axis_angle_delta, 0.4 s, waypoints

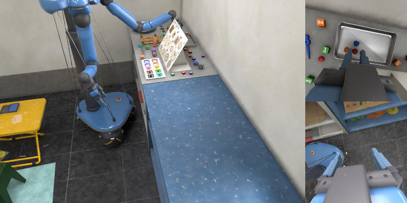R 259 -463 773, 40 16 -90, 38 -93 0, 94. L 653 521 845, 39 17 -90, 40 -92 0, 27. Base. Camera 972 -1713 1884, -21 74 -63, 97 24 -4

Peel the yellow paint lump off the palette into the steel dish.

right position: 0.0 0.0 0.0
left position: -13.1 -6.1 2.6; rotation: -0.44 0.90 0.04 1.5
base: 0.0 0.0 0.0
